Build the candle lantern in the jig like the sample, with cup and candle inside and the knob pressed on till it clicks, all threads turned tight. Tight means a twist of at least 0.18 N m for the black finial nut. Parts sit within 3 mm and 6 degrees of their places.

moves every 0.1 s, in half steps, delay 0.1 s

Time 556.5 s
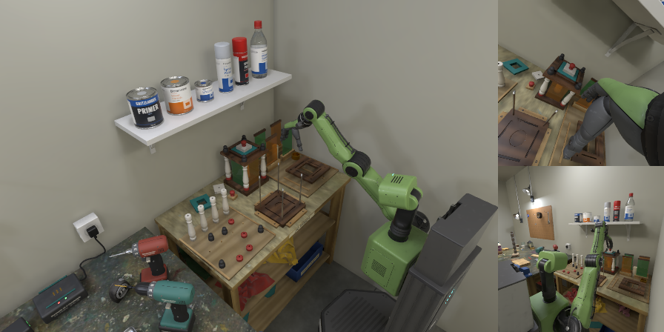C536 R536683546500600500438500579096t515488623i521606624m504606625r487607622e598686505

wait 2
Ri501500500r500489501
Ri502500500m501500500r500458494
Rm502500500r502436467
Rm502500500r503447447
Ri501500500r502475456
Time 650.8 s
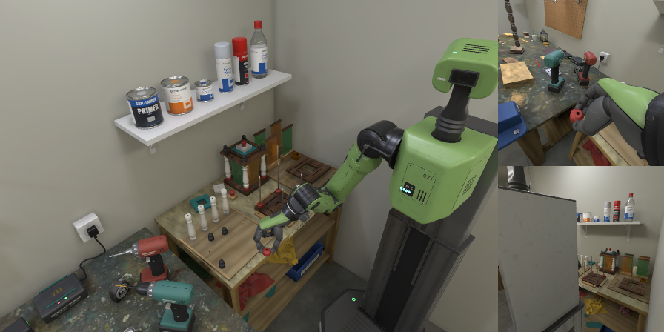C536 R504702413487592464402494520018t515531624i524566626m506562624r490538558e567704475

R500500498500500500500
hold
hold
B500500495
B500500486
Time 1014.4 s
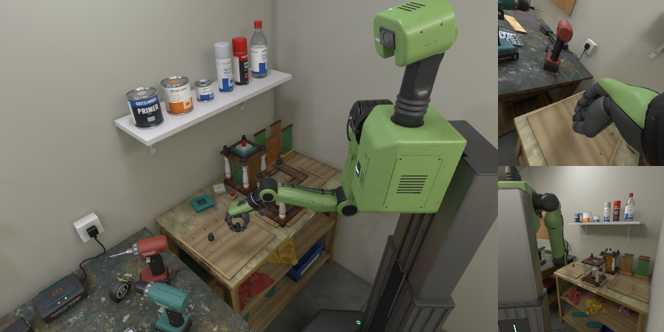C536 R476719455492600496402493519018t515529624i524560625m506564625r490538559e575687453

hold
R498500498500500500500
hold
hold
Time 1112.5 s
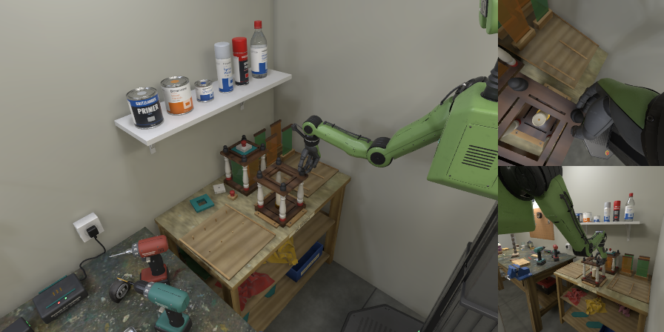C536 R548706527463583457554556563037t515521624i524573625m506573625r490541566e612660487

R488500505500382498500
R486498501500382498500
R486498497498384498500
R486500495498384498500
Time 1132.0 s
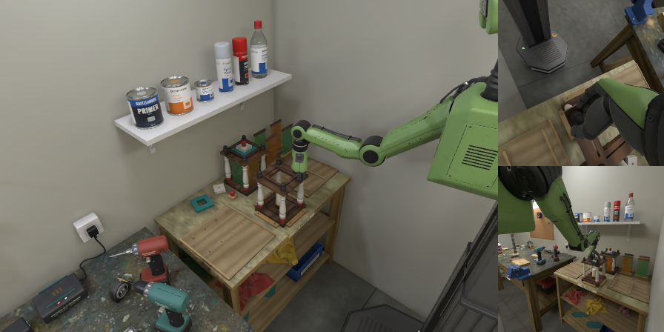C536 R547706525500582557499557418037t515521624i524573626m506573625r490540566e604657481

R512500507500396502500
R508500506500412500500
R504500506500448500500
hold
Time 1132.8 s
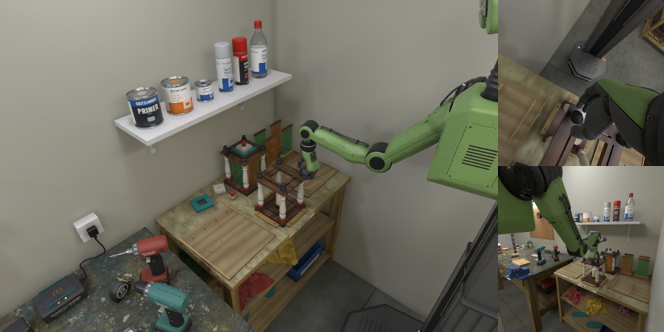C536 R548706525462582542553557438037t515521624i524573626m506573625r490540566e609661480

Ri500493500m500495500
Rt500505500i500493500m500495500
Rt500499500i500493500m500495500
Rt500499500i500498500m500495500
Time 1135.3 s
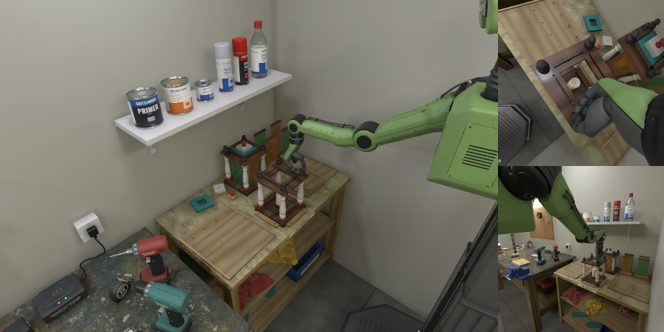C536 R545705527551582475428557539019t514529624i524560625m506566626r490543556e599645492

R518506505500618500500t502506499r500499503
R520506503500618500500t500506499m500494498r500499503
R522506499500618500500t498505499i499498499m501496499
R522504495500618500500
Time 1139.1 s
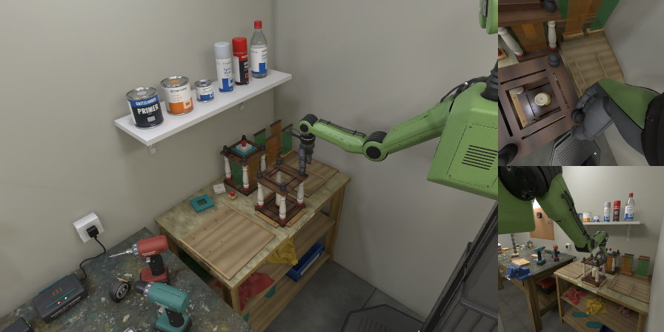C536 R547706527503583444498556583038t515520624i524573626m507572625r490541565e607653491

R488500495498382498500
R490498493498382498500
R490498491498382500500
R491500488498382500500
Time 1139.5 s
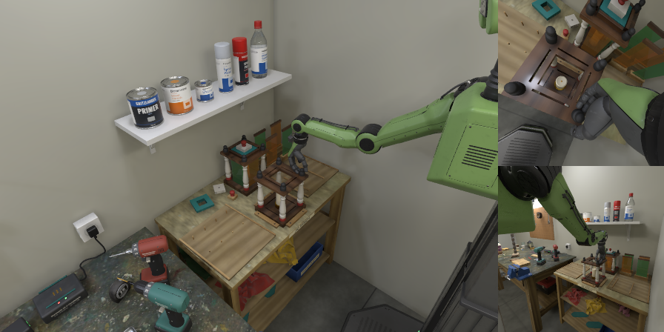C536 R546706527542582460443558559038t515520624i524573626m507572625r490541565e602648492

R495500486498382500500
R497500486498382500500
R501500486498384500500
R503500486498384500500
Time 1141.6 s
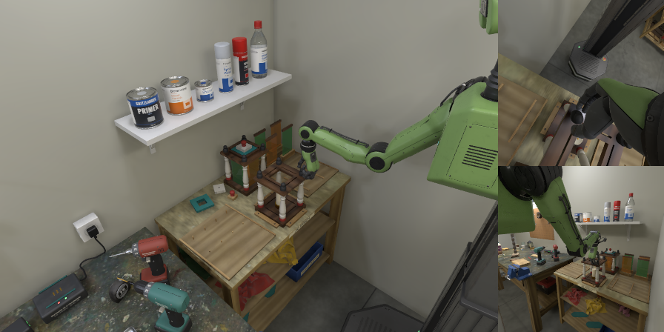C536 R548706525461582542554557438031t515523624i524569626m506570625r490541565e609661480

Rt500504500i500494500m500496500
Rt499500500i500494500m500496501
Ri500499499m500496500
R500500500t500507498i499496498m500498499
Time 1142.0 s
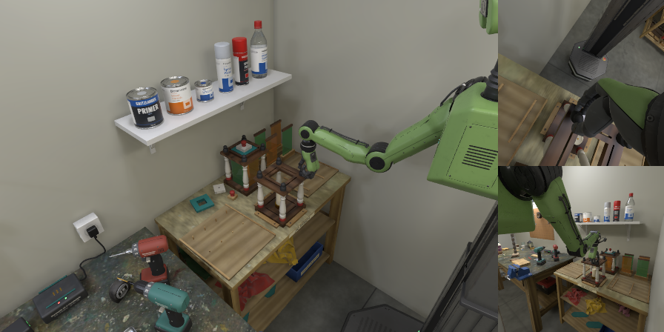C536 R548706525462582542553557438024t515526625i524564626m506566625r490541565e609661480

Rt501516496i499493497m500496497r500500498
Rt502518495i499492498m500494497r500500497
R498500500500518500500
R496500496500552500500r500500497
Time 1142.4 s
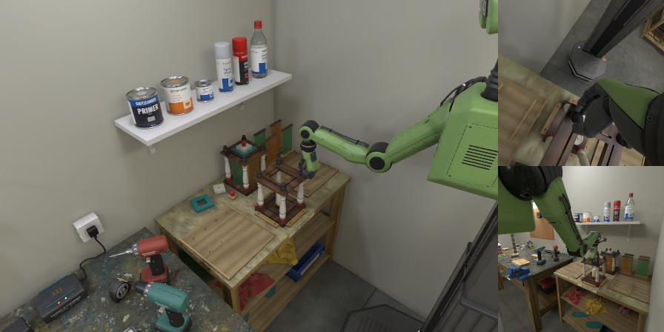C536 R548706525462582542553557438022t515527624i524563625m506566625r490541564e609661480

R492502496500582500500m499492497r500500497
R488502497500602498500
R486502499500614498500t504517496r500500497
R486502501502618498500t505519495i498492498m500491497
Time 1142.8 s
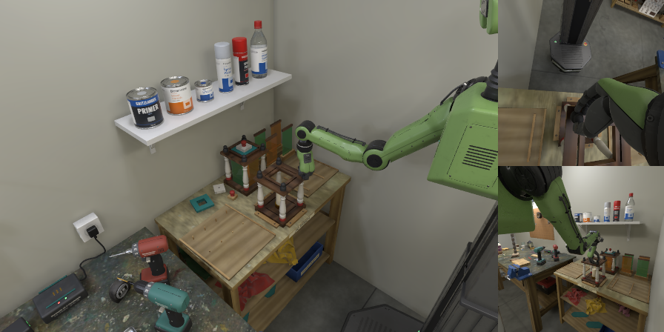C536 R547706525495583556507556418021t514527624i524562625m506566625r490541560e603656482

R486502505502618500500t504517495i499494498m500492497r500501497
R488502507502618500500t504519495i498492498m500491497
R493502510502618500500t505521493i498491497m500490496r500501498
R495502512502618500500t505522493r500501499
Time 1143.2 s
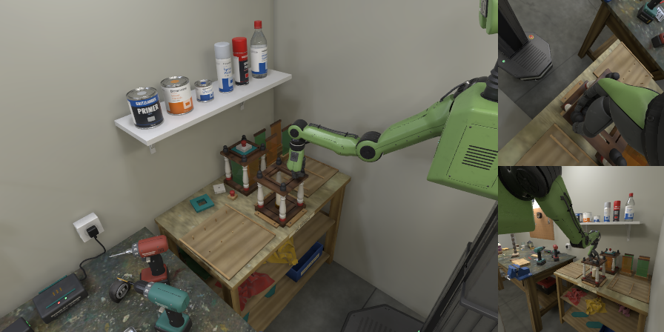C536 R546706525540582541443558441021t514527624i524562625m506566625r490542557e598649486

R497502514502618500500r500501499
R501502514502618500500m500489496
R505502514502618502500
R509504514502618502500t504518494i499492497m500490496
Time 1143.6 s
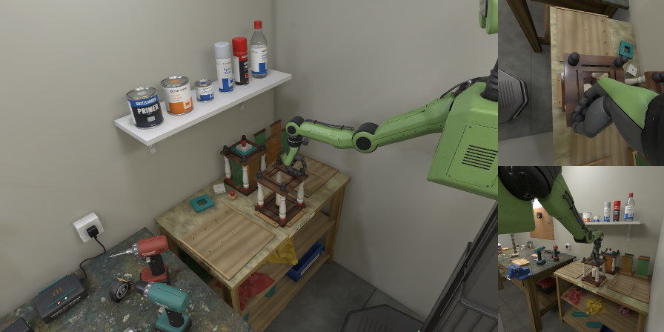C536 R545706526558581504419558496020t514529624i523561625m506566625r490543556e597645490

R511504513502618500500t504512497i499495499m500492497
R515504511500618500500t504506499i500498500m500495498r500500502
R516504507500618500500r500499503
R518506503500618500500t503505499r500499504
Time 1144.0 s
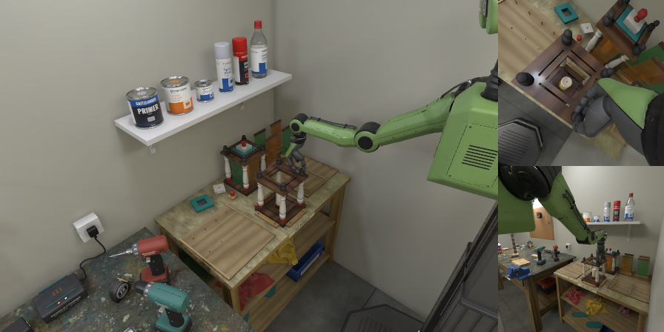C536 R545706527536583456450556565020t515529624i524561625m506566625r490543557e603648492

R520506501500618500500t501505499r500499503
R522504497500618500500r500499502
R522504493500618502500r500499502
R519504489500618502500i499499499
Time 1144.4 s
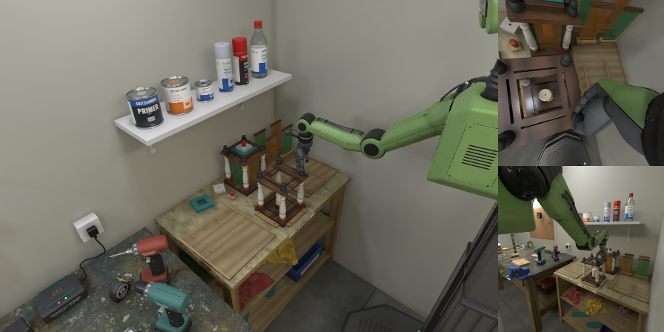C536 R546706528496583444507556583020t517529624i524561625m506566625r490541560e608654491

R517504485498618500500
R513504483498616500500
R509506482496616500500t499506498i500497499m500497499
R505506478496618502500
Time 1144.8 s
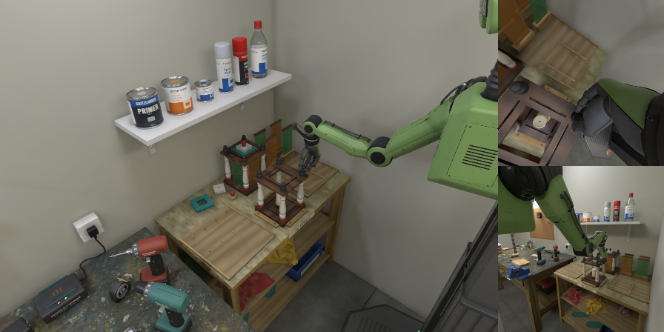C536 R548706528454583467566556549020t517529624i523561625m506566625r490541562e613660487

R501504480498612502500
R499504482496598500500
R497504486496570500500
R496504490498534500500
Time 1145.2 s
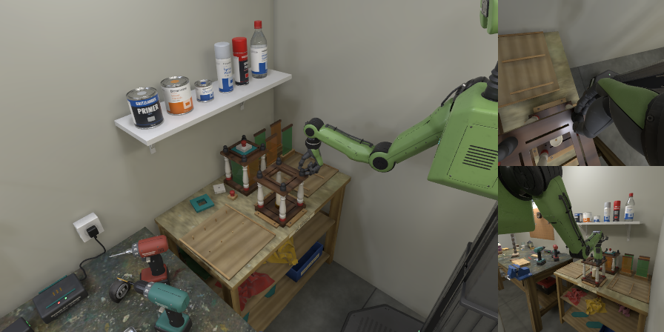C536 R549706527443582509581558487020t515529624i524560625m506567625r490541562e613662482

hold
hold
R496504494
Rt500503500i499499500m500498500
Rt499500500i500499500m500501500
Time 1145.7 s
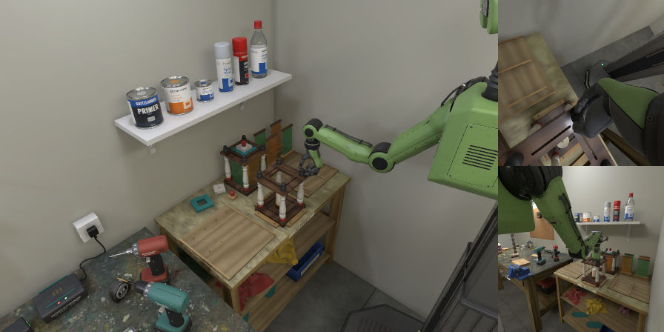C536 R549706526445582518578558474020t515528624i524560625m506566625r490541562e612662482

Rt500498500i500501500m500502500
Rt500497500i500503500m500504500
Rt500496500i500505500m500505500
Rt500493500i500511500m500507500r500500501
Ri500513500m500504500r500500503
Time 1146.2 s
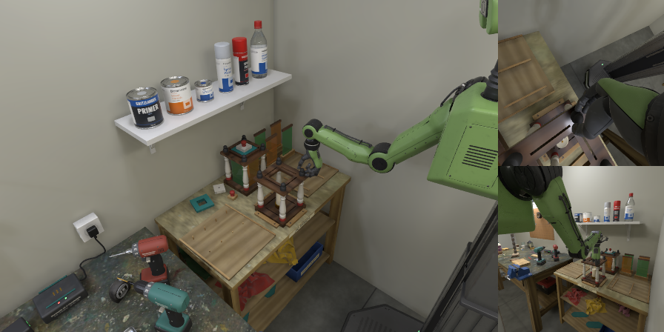C536 R548706526445582517578558475028t515524624i524564625m506571625r490541562e612662481

Rt500496500i499511500
Ri499504500r500500503
hold
R500500500502488502500i500498501m500501501
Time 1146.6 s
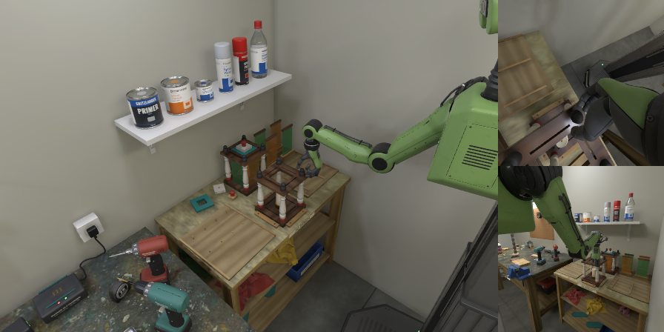C536 R548706526445582517578558475040t515519624i524576625m506574625r490541565e612662481

R502498502504468504500
R504496506508448508500
R504496508512434507500
R504496508514426507500
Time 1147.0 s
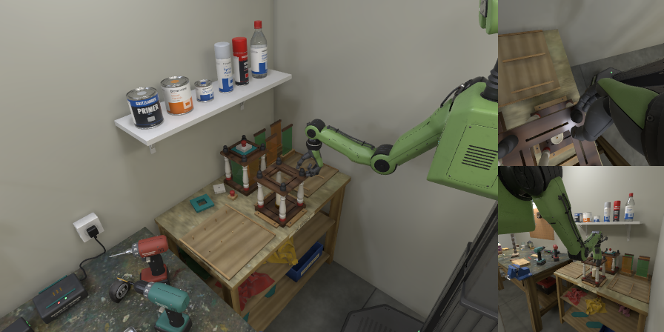C536 R548706526438579501579562505040t515519624i524574626m506575626r490541566e616665481

R502496508516424507500
R498498508518422505500
R498498508520422503500
R496498508522424501500
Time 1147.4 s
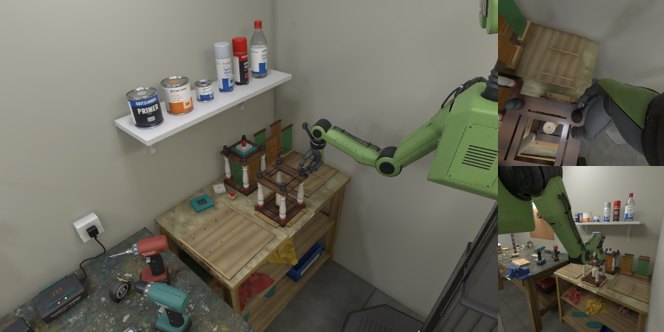C536 R548705527440578480563561548040t515519624i524574626m506575626r490541566e620667481

R494498506522424499500
R492498504524424499500
R492500504526424499500
R492500502526424497500
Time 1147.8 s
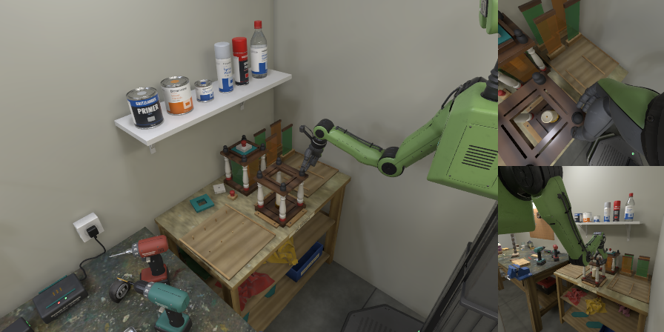C536 R548705527457583464526549583040t515519624i524574626m506575626r490541566e622668482

R492500500528426495500
R492502496530426495500
R492504494530426495500
R492504494532428492500
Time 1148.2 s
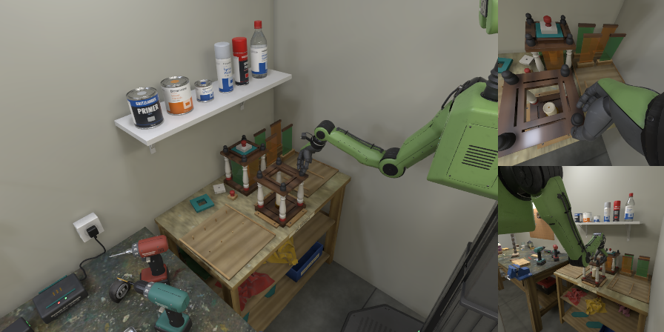C536 R547706527480592465479531593040t515519624i524574626m506575626r490541566e623668481

R494504492534428492500
R496506490536430492500
R495508488538430492500
R497510488540432490500
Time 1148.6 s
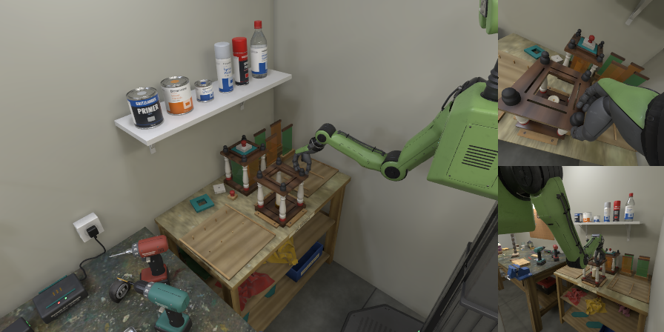C536 R547707527499599484435512575040t515519624i524574626m506575626r490541566e624670479

R498510490542432490500
R500510490540438490500
R500510490534448492500
R502508492524466495500
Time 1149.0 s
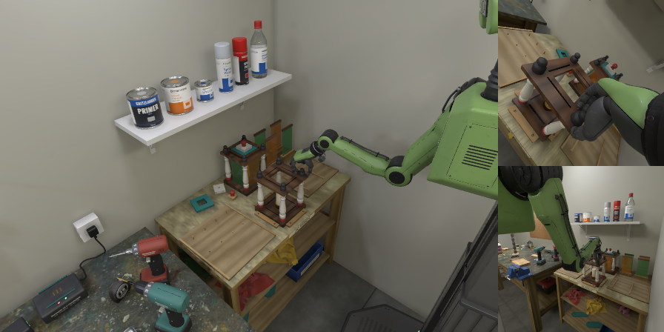C536 R547709526507599514408501539040t515519624i524574626m506575626r490541566e627672474

R502502498512484497500
R500502500
hold
hold
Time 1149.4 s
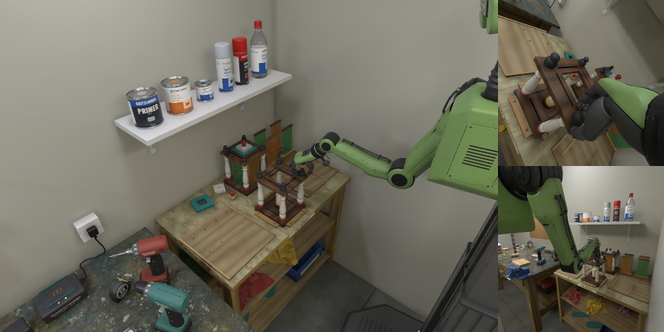C536 R547709526507597523404500529040t515519624i524574626m506575626r490541566e628673471

Rt500504501i500494500m500494500
hold
Rt500504500m500494499
Rt500505500i500493500m500494500
R502502500t500506500i500493500m500494500
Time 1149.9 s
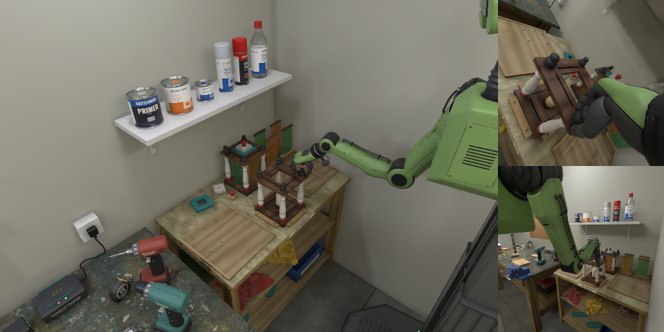C536 R547709526507597523404500529031t515523625i524569626m506569626r490541566e628673471

hold
Rt500505500i500493500m500494500
Rt500502499i500497499m500498499
Rt501512496i499493497m500494497r500500499
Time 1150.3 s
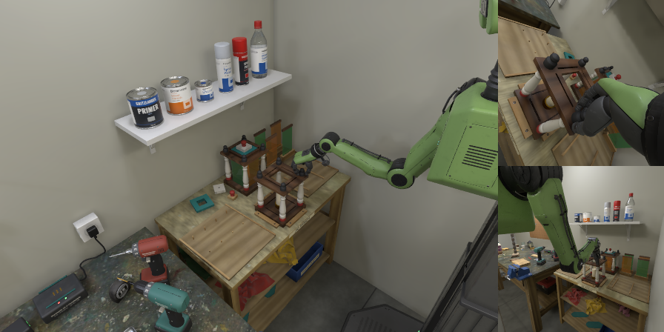C536 R547709526506597523404499529021t515527625i524563627m506564626r490541566e628673471

Rt502522493i498488496m499490495r500500497
Rt503529489i498485495m499486494
Ri498485495r500500497
R502502500498502500500i498484494r500500497
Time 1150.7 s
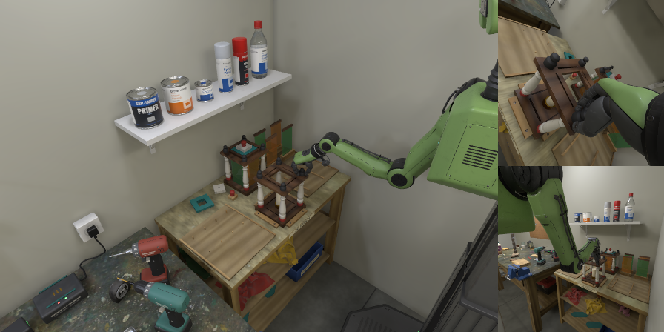C536 R547709526507597523404500529018t515529624i524562626m506563625r490541563e628673471

R500502500496506500500
R500502502490514502500r500500497
R502500502486520505500
R502500504484526507500i497485495r500501497
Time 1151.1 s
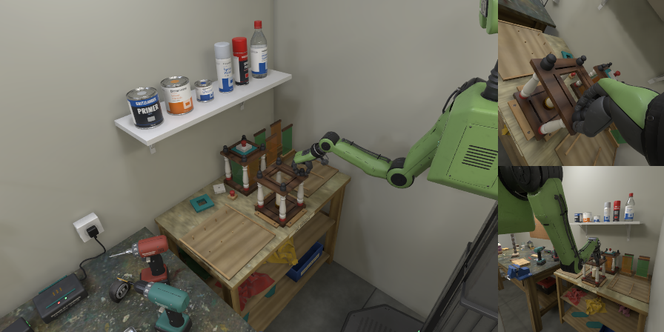C536 R547709526506598518407499536018t514530624i525562625m506563625r490541560e628673472

R502500504482528507500
R502500504482528509500
R502500506482530509500t505526490m500485493r500501498
R504500506485530511500
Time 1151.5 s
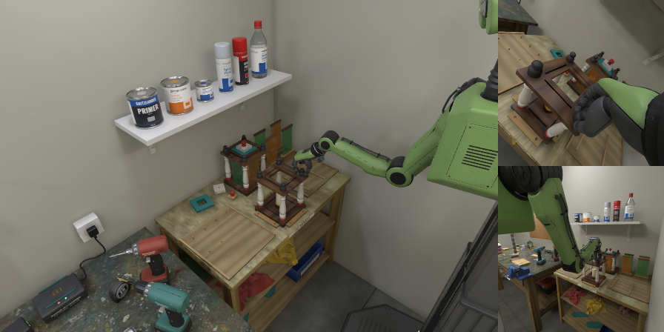C536 R547710526503600505415500553017t513530624i524561625m506564625r490542557e628673473

R504500504485530511500
R504500504485530513500
R506500504485530513500
R506500504487528515500
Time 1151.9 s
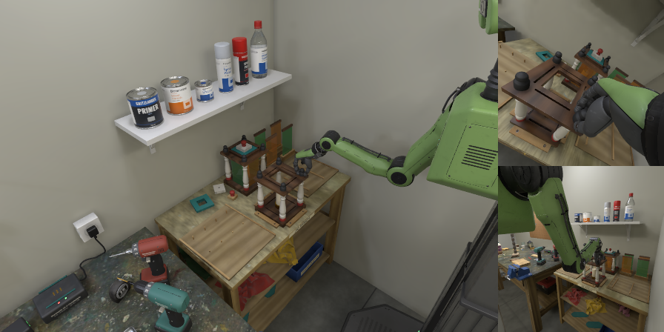C536 R547710526494600494428500570017t513531624i525560625m508564625r490542556e629673474

R506502504487528515500t507526490r500501500
R506502504489524515500
R506500502493518510500
R506500502494512506500
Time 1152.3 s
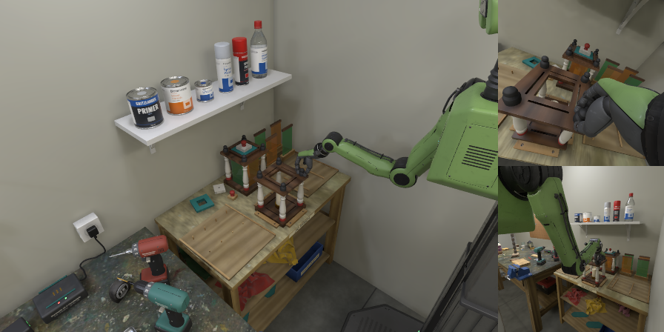C536 R547709526482597487443500582017t513531624i525560625m508565625r490543556e632674473

Rt509526490m497483493
hold
hold
Rt504514496i498493498m500491497
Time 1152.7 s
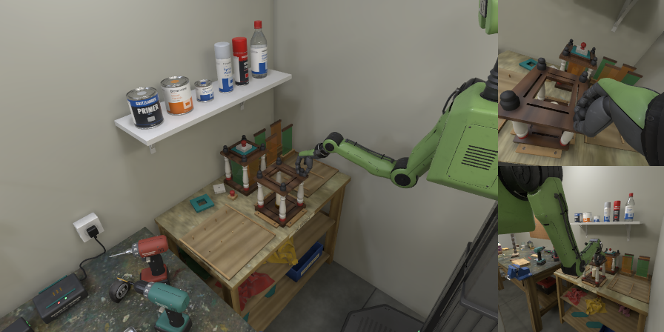C536 R547709526480597487444500583016t514531624i525560625m505565625r490543556e632674473

Rt499500500i501500500m502500500
Rt499499500i500501500m502502500
Rt499497500i500502500m501503500
Rt499497500i499503500m500503500
Rt500492500i500510499m500507500r500499502
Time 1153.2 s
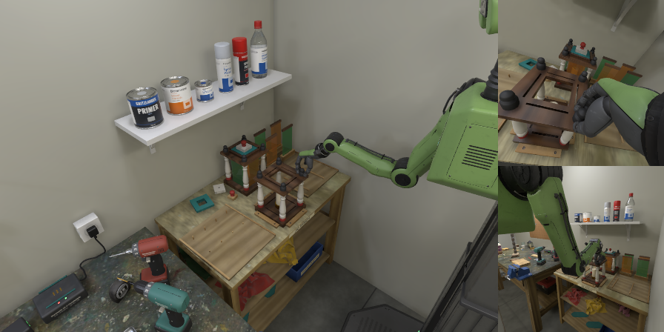C536 R547710526480597487445500583021t514529624i525563626m507567625r490543556e633674473

Rt501493500i500511499m499509500r500499505
Ri499510499m499509500r500499505
Ri499503500m499507500r500499505
Ri499499500r500499505
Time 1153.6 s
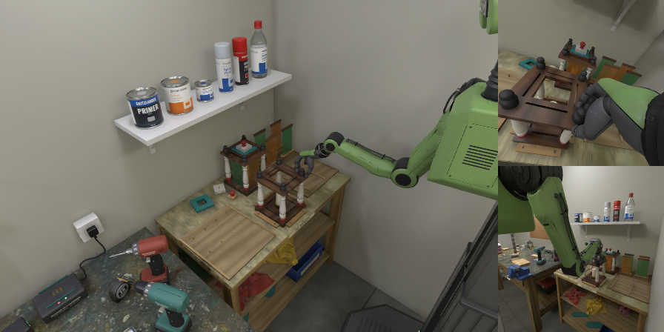C536 R547710526480597487445500583038t514521624i525574625m507575625r490542560e633674473

R498500500502498498500m500503501r500499504
R498500500504492496500m500501501r500499503
R496500498507482490500r500499502
R496500496513472485500m500499500
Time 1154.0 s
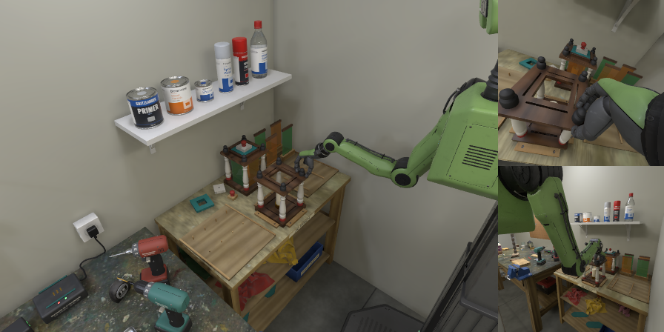C536 R547709526483598488442500581040t514521624i524573625m506578625r490541565e632674474

R494500496517464481500m500498500
R494500496521460481500m500497500
R496498496523456481500m500496500
R498500494525454483500m500496500
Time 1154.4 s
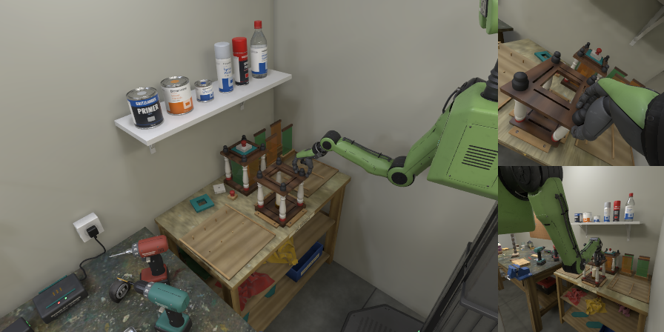C536 R547710526496600497425499566039t514521624i524573625m506577625r490540566e629673474

R498500494525458485500
R498500494523462487500
R498500496520468491500
R500500496516478493500
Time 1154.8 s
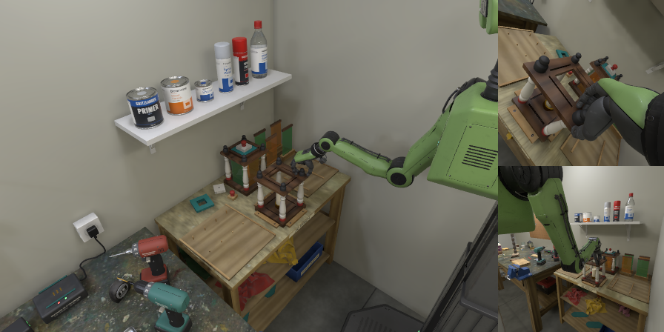C536 R547710526507598517407500537037t514521624i524573625m506573625r490540566e628673472

R500500498510486498500
hold
hold
hold
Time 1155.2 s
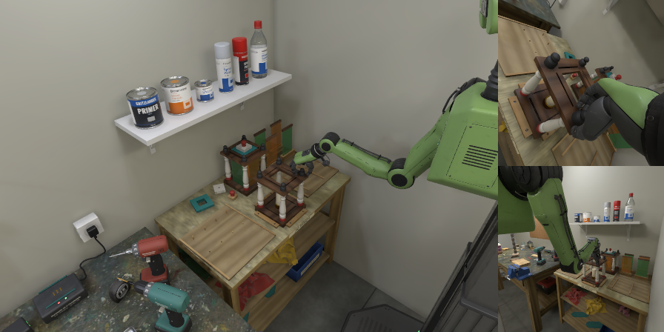C536 R547709526507597524404500528037t514521624i524573625m506573625r490540566e628673471

Rt501504500i500496500m500495500
hold
Ri500496500m500495500
Rt500503500i500496500m500495500
Ri500496500m500495500
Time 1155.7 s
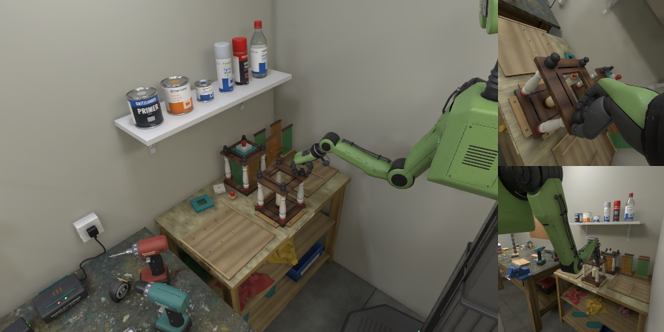C536 R547709526507597523404500529028t515525624i524569625m506567625r490540566e628673471

Rt500503500i500496500m500495500
Rt500503500i500496500m501500500
Rt500503500i500496500m500501499
Rt500503500i500495500
